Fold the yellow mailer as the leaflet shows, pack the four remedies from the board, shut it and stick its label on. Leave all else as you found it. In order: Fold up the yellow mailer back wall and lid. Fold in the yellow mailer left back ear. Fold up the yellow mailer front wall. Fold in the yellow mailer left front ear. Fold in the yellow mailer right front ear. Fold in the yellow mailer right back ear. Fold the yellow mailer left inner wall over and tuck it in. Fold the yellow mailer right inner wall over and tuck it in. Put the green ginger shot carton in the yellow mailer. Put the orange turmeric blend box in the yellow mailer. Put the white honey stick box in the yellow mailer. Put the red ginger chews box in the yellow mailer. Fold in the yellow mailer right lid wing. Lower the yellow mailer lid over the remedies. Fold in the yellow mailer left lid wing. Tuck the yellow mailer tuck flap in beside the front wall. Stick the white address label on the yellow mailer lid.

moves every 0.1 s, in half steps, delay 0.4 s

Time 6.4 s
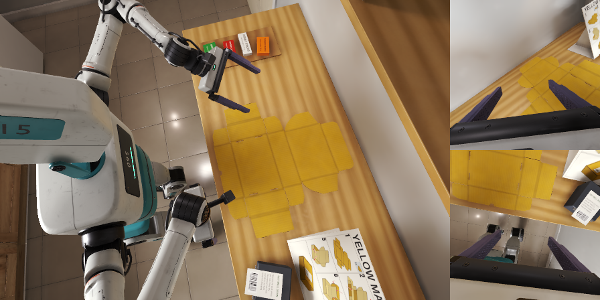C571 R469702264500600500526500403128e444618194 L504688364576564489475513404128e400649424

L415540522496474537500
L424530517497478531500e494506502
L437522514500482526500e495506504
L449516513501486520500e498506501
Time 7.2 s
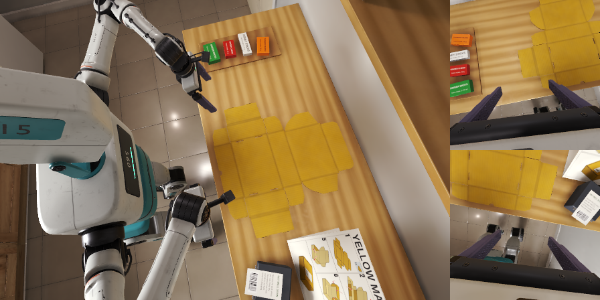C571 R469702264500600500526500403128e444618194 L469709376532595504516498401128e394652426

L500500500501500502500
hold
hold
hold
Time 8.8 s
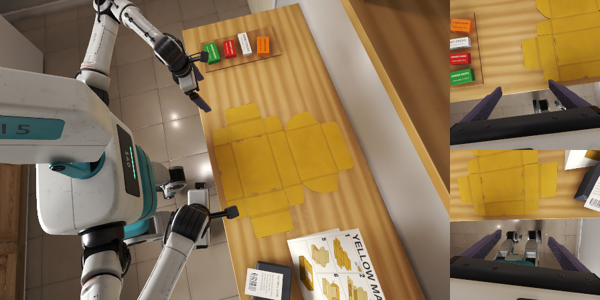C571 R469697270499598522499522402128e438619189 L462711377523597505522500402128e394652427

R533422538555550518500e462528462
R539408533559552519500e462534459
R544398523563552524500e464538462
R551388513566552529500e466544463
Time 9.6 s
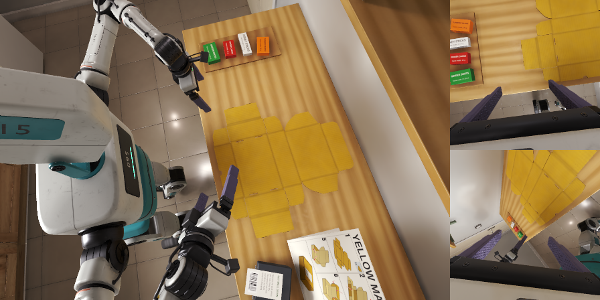C571 R482666285517556581432566468128e422629174 L462711377523597505522500402128e394652427

R573394434584536548500e496562475
R574410423585532552500e504564479
R573428419585526555500
R572446420585520558500
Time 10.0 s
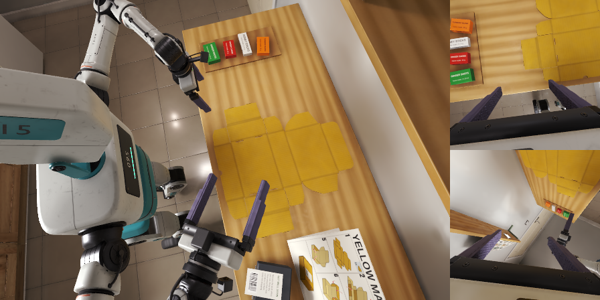C571 R496639279539513591414542530128e417640167 L462711377523597505522500402128e394652427

R569464427583514559500
R567482439581508560500
R562500456577504561500e542546502
R557518475571500564500e552538507
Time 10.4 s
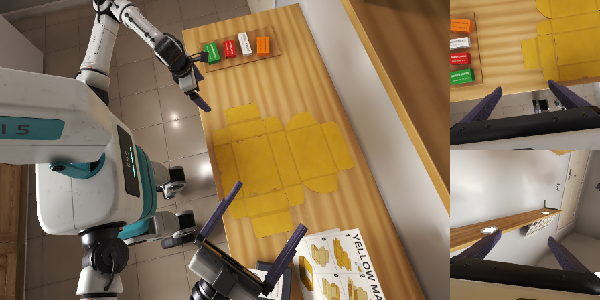C571 R512620262561477576421475556128e417654162 L462711377523597505522500402128e394652427

R549534494565496566500
R540548514560494565500
R529558533552494566500e556512519 Le499500498
R519566546542494566500e551500523
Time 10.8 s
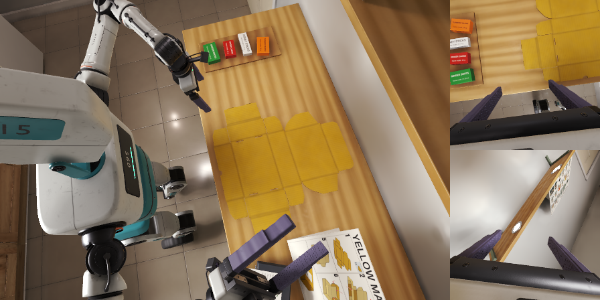C571 R526618250577470556450417525128e424665161 L462711377523597505522500402128e394652427

R512578557540496573500e557488526 L500500500e502498499
R506588549533502573500e552482527 Le498500501
R507596525527510576500e541476526
R506602501524520578500e536470525
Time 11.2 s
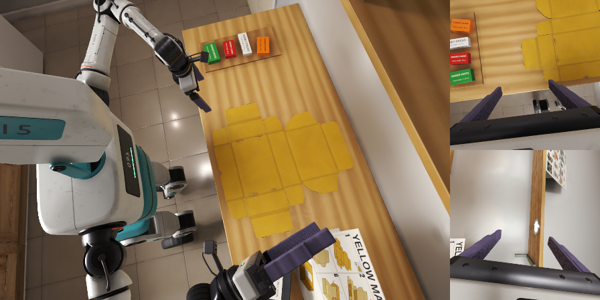C571 R534628254585487550494401485128e436671165 L462711377523597505522500402128e394652427

R502600480521530578500e532470523
R492590468520538576500e526470520
R480576462520542571500e519468518
R472562461518544565500e515468516
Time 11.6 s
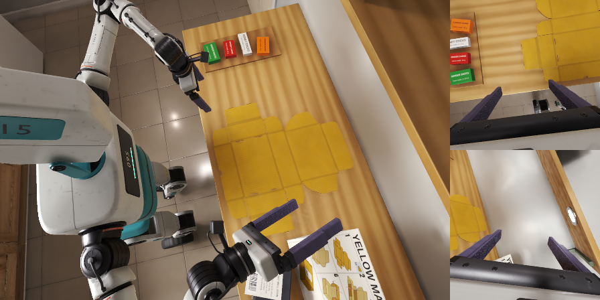C571 R535646262585519549541417462128e447667170 L462711377523597505522500402128e394652427

R466548461515542557500e511464517
R463534463511540550500e510470515
R460524466506540543500e504468512
R458518467504538537500e504470512
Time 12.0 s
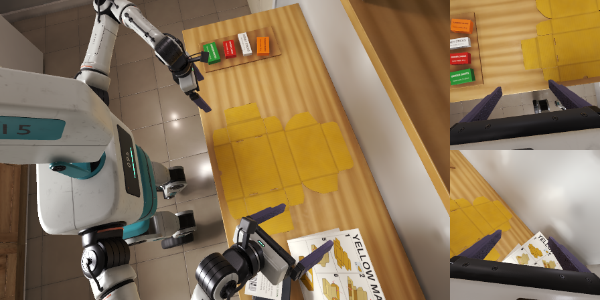C571 R534666257574558535564457436128e452661174 L462711377523597505522500402128e394652426

R461512470503534533500e503476510
R465508472501528527500e503480510
R468502477500524523500e499478508
R472500481499520518500e497480505
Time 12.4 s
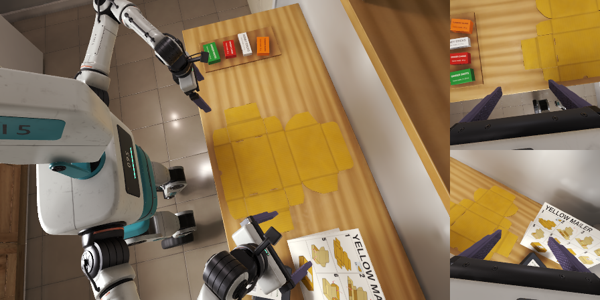C571 R524674248553583519548490413128e454654177 L462711377523597505522500402128e394652427

R479500486498516514500
R486500488499512511500
R492500493499508506500
hold
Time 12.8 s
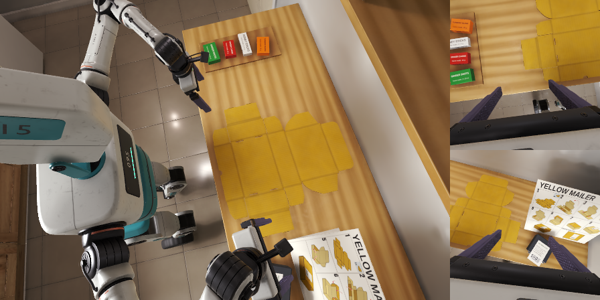C571 R517676242539592511529499404128e453649179 L462711377523597505522500402128e394652427

hold
hold
R521524532502500499460 L520514497500500500460
R540548566500500497460 L539526494500500503460
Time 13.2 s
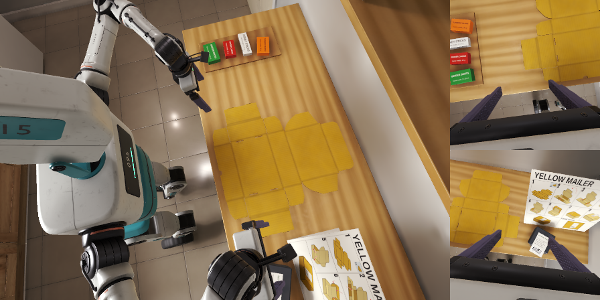C571 R514676240533594508522500402128e454647180 L462711377523597505522500402128e394652427

R549560581499500496460 L549534494498500504460
R548556579501500494500e541494544 L547534495498500504460
R545554576503498495471e539498546 L543530494500500503460
R547556578503498495500e540502550 L545530492500500503460
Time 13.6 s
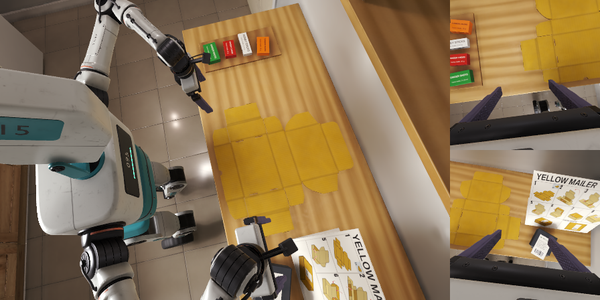C571 R515677243534594508522500402128e455647181 L464711377524597505522500402128e395652426

R548558579502500493500 L548530493498500501460
R548556579502500493500 L545532495498500501460
R547554578503500495500 L545530495500500503465
R548556577503500495500 L546530494500500503500
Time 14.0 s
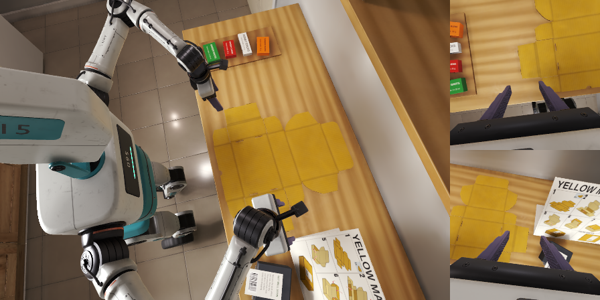C571 R526690260537593508522500402085e465646191 L474719375520598505522500402076e405652423

R550556578502500493500 L546530494500500503500
R548556579e530518576 L545530495
R547554578501500494500e525522577 L543530494498500501500
R548554577502500493500e522528579 L543532494
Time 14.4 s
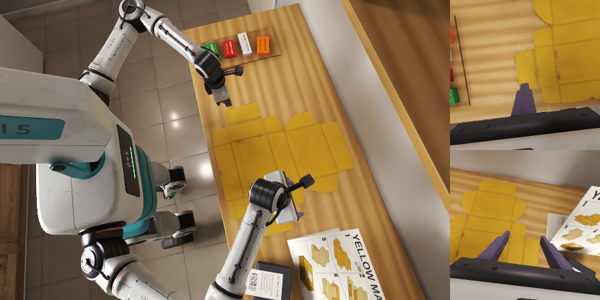C571 R537704279540591509522500402085e474648205 L486726374517598504522500402000e414654419

R550556578502500493500e516532582 L536534494500500503500
R550556578502500493500 L527534496
R548554579502500493500 L516534498
R547554575 L507534499
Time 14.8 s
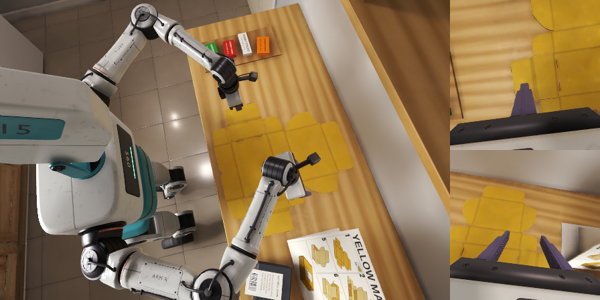C571 R546715294543590509522500402085e481652222 L494732373515599503522500402000e423657414

R541558567501498494500 L503530500
R532560553 L500526500
R521558529502500496500 L500520500e502502499
R510552510 L500514500
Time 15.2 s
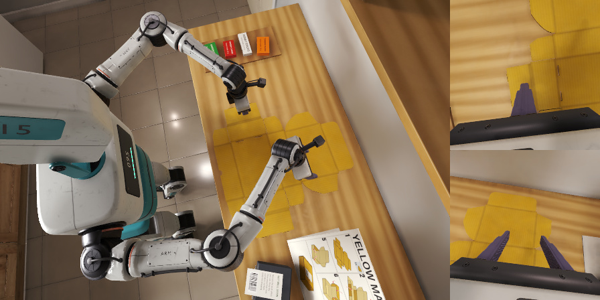C571 R558729313546588510522500402085e484661242 L501741372513599503522500402000e429661410

R504538499 L500510500
R502526499 L500510500
R502512499
L500506500
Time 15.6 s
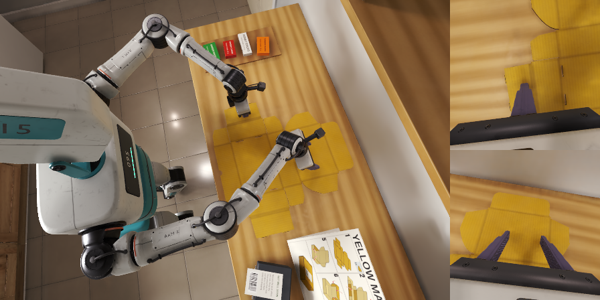C571 R563742323548587511522500402085e482672260 L501746372514599503522500402000e430663409

hold
hold
R500508500
R500512500
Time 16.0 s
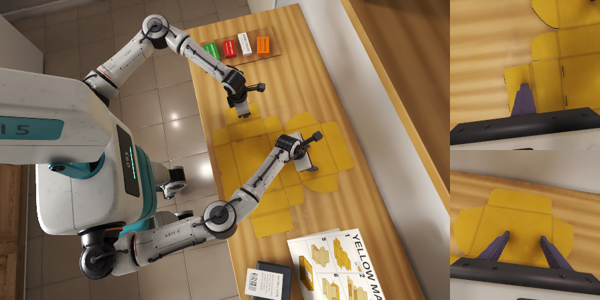C571 R564746323549587511522500402084e481675260 L501747372514599503522500402000e430664409

hold
hold
hold
L498508501
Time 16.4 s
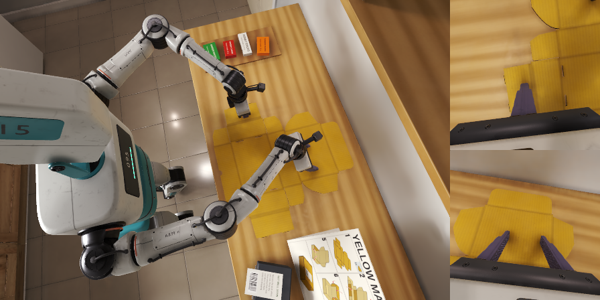C571 R564746323549587511522500402084e481675260 L501747372514599503522500402000e430664409

R492512506 L491508507
R482512517 L482508517
R472512525 L472508525
R465512530e497492510 L467508532
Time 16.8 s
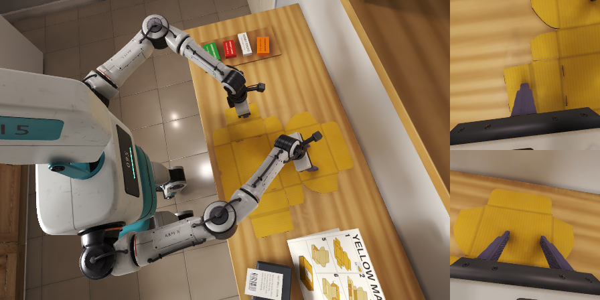C571 R564746323549586511522500402084e481675260 L501747372514599503522500402000e430664409

R464512531 L467508532
R464512531 L465508530
R464512531 L465508530
R462512533 L467508532
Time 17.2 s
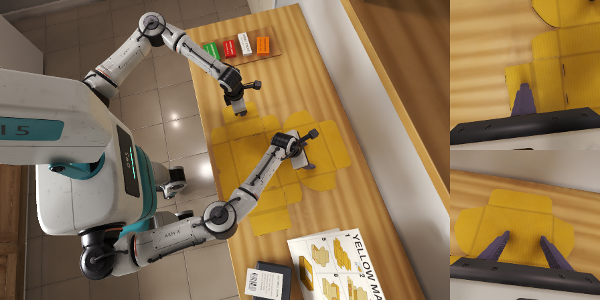C571 R561746325549586511522500402085e481675260 L498747374515599503522500402000e427664412

R464512531 L467508532
R464514531 L465508530
R464512531 L467508529
R461512531 L465508530
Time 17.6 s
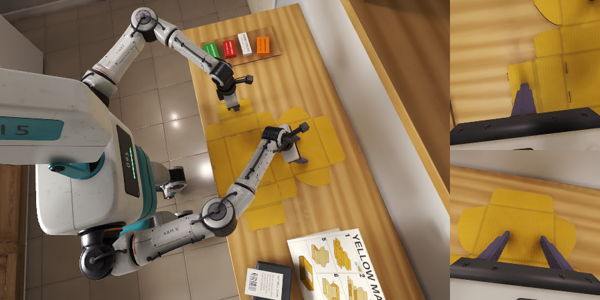C571 R554746332550586511522500402084e481673262 L491747380515599503522500402000e420664417

R461512531 L467508532
R464512529 L467508529e466496515
R475512520500498503500e496496514 L479508519
Re498496507
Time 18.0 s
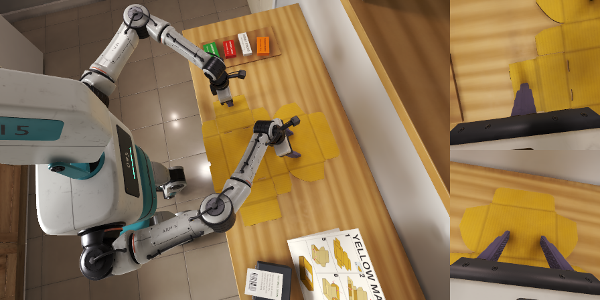C571 R548746337550586511522500402085e480673265 L484747386515599503522500402000e412664422

L497508505
R494512505
R497510502 L501502504
R506498495500498503500 L515472503502500499500
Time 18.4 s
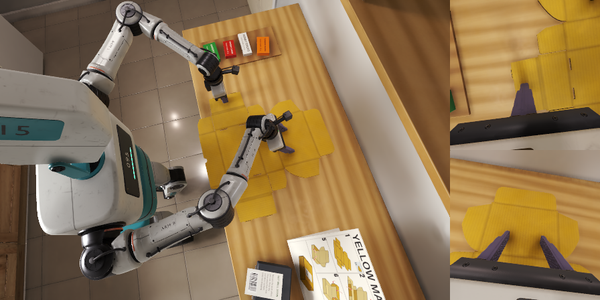C571 R543746341550586511522500402084e479672267 L479747390515599503522500402000e406664425

R520486487 L540442502502500493500
R529492479500498500500 L574450503506500488500
R522512483500496500500 L600478507506500485500
R512528493 L611494508508498484500
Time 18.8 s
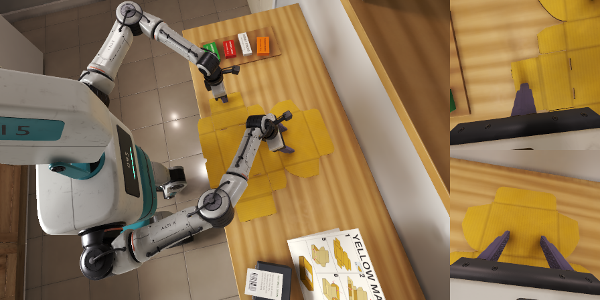C571 R543746342549586511522500402084e479671268 L479747391514599503522500402000e406664425

R506526498 L614494509509498483500e561498461
R502528499 L614494509508500481500e562500459
R502528499500500503500 L617496512506500482500e558508457
L617500512506500482500e557512452
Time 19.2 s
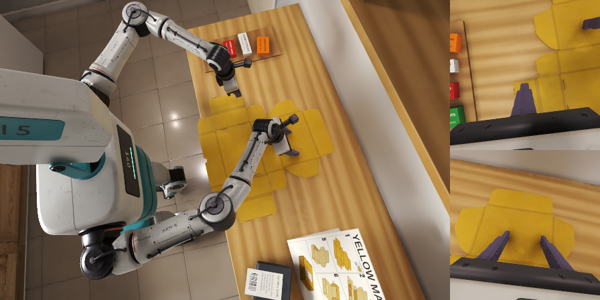C571 R547746338549586512524500403085e480672265 L497738392523597507522501402000e413661421

L612506505508500484500
L587534497506500488500
L558560489
L531558491
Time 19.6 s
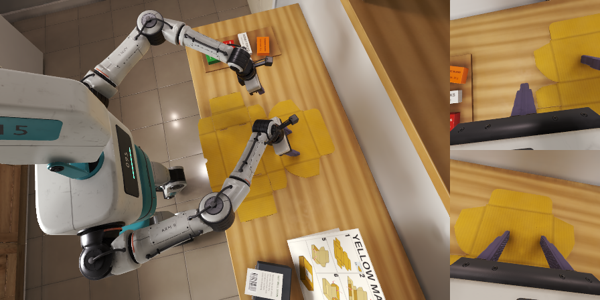C571 R547746338549586512524500403085e480673265 L521736393535593512523504403000e427662412

L514538492
L506520485499500498500
L508510478496498498500
L509498483493500498500
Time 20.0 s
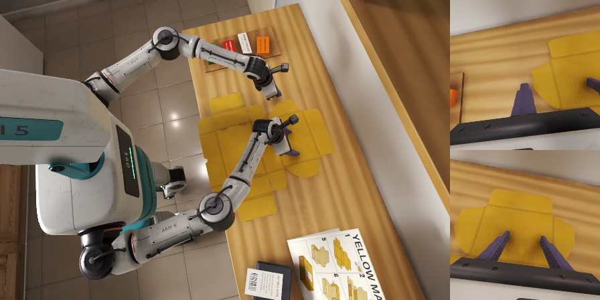C571 R547746338549586512524500403085e480673266 L537744392541590514523505403000e438668401

L505490491488500497500
R502528499 L507480489481500495500
L508474484478502495500
L508474478472502494500
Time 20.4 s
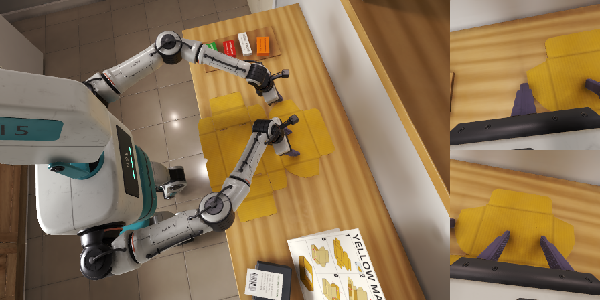C571 R547746338549586512524500403085e480673266 L538747389542590514524504403000e439671399

L510478471465502495500e485506520
L514490456462504497500e497514505
L518500439463504502500
L518508427463506502500
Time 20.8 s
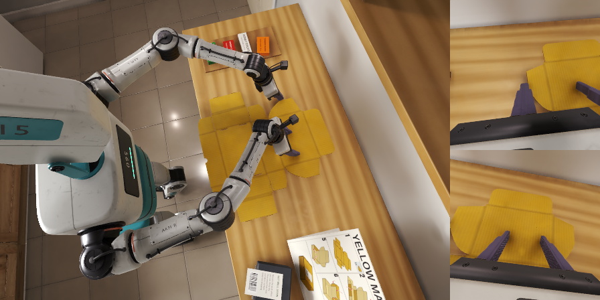C571 R548746338549586512524500403085e480673265 L538742388545589502524490403000e437671402

L517510441465504497500
L503506500473500496500
L491510550485500497500
L486510572490500497500
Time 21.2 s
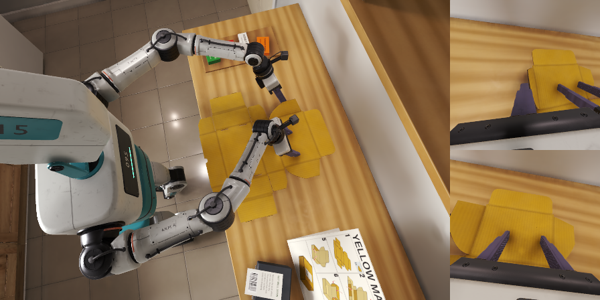C571 R548746338550586512524500403085e480673265 L540739380546586478522465409000e435673404

L486508572490500497500
L491508546
L498506517
hold
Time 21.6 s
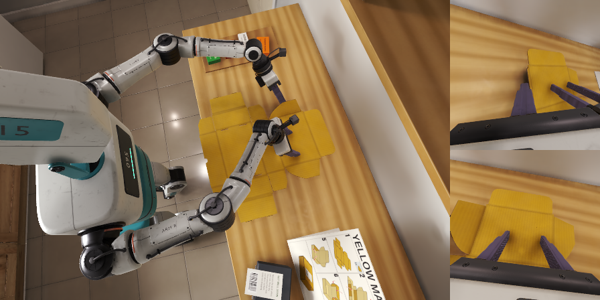C571 R548746338550586512524500403085e480673265 L540740382548580464521450416000e434680405

hold
L504504502
hold
R492508499500500503540 L504502499494500499526
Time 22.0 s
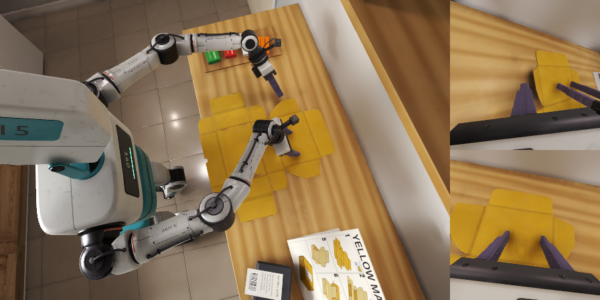C571 R548746338550586512524500403085e480673265 L538740390549578461520447418000e431682408

R476470496500500503540 L504500499485500497500
R451448493500500500540e510448461 L502496499481498495500
R426450490502500493533e511442456 L500490497479498493500
R409478488503500490500e508456458 L500492497478498492500
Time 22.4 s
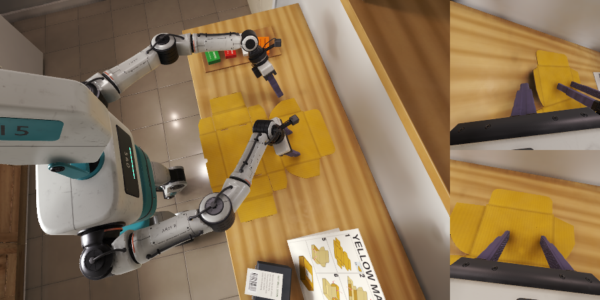C571 R548746338550586512524500403085e480673265 L538740390549578461520447418000e431682407

R406492488503500490500e503466469 L502494496478498492500
R403494488503500490500e501472482 L502494499479498493500
R403494488501500492500e498478494 L500494497479500493500
R405494486501500492500e495482504 L503496490481500495500
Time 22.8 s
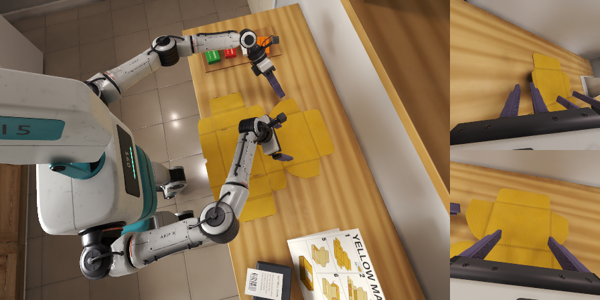C571 R538738337551585513524500403128e482664258 L538739390551571452519436425026e430685408

R405496486501502489500e494486512 L505500483483500495500
R406500488503502490500e493490521 L505502478488500497500
R410506490501500492500e492498529 L506510475
R428524491499500493500e493510533 L507516474
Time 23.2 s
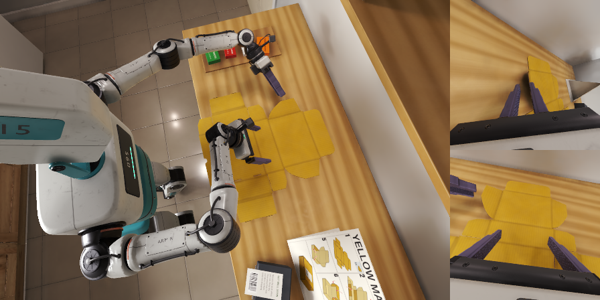C571 R514736334558580515524500403128e482658253 L539738389556558441515423438026e430689407

R454548493500500497500e497524528 L507518474500502500500
R479556496e497530522 L505518478
R493548498500500500500 L505518478
R497530500 L503512482500502500500
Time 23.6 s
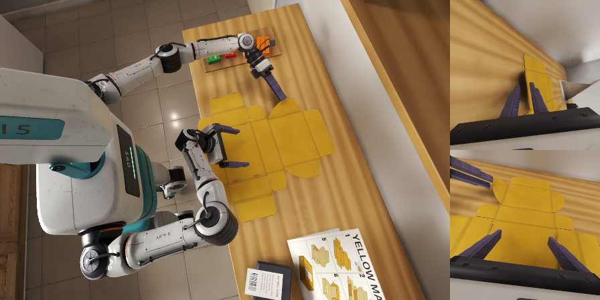C571 R494737331564575516524500403128e481656257 L540739384556553437514418444026e431692405

R500520500 L503506490
hold
hold
hold
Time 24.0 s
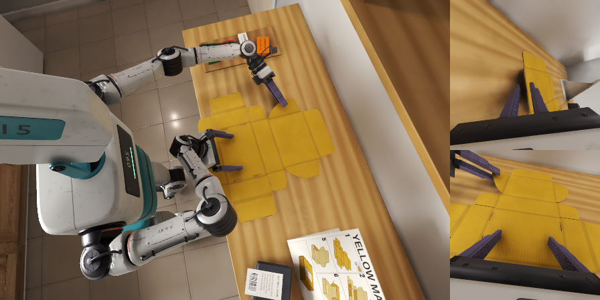C571 R490746330566573516524500403128e480661262 L541742379556553436513418444026e432694403

hold
L502502503
hold
L502502503
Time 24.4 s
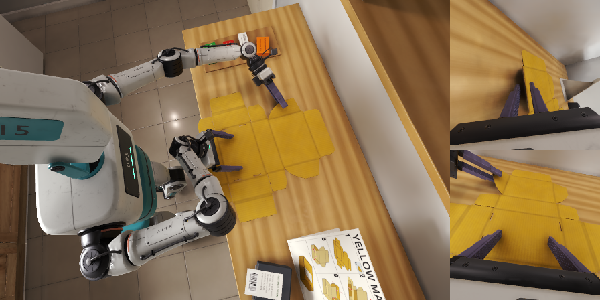C571 R490746330567573516524500403128e480661263 L541743378555553436513418444026e433694402

hold
hold
L503504500
L503504500500500503497
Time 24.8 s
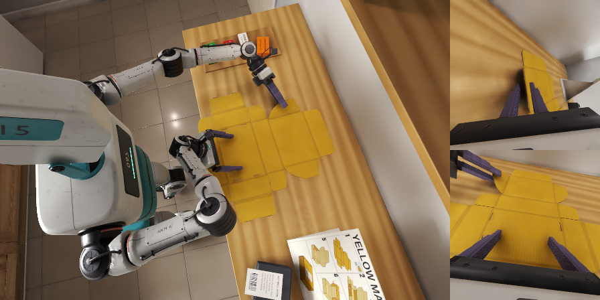C571 R490746330567573516524500403128e480661263 L541743378555553436513418444026e433694402

L503502500500500503496
L503502500500500500500
hold
L501504502500500500497
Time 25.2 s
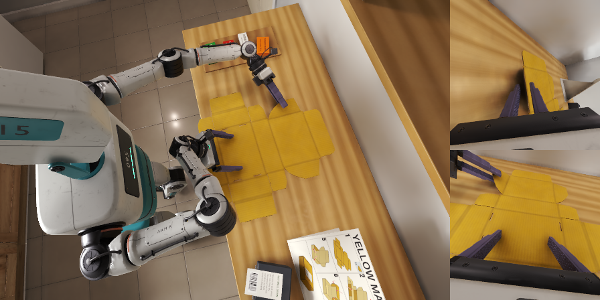C571 R490746330567573516524500403128e480661263 L541743378555553436513418444026e433694402

hold
L501504502500500500497
hold
L501502502500500500497
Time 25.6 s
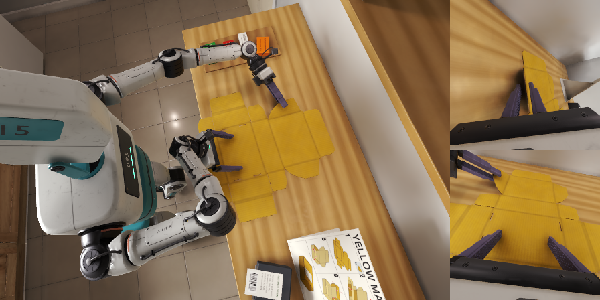C571 R490746330567573516524500403128e480661263 L541743378555553436513418444022e433694401

hold
L503502500498500501497
hold
L503502500500500500497
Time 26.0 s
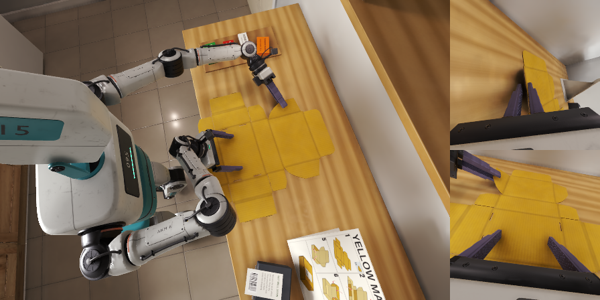C571 R490746330567573516524500403128e480661263 L541743379555553436513418444016e433694401

hold
L500504500500500500497
L500502497500502500500
L498502497
